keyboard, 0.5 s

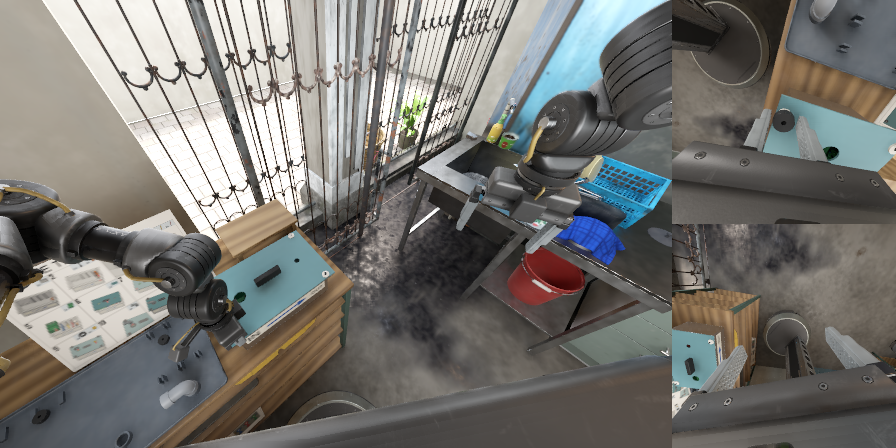R 300 337 278, 0 100 0, 89 0 -45, 110. L -247 610 181, 0 100 0, -71 0 71, 36. Base. Camera 768, 0 74 67, 100 0 0

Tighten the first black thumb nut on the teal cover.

L> e20 x34
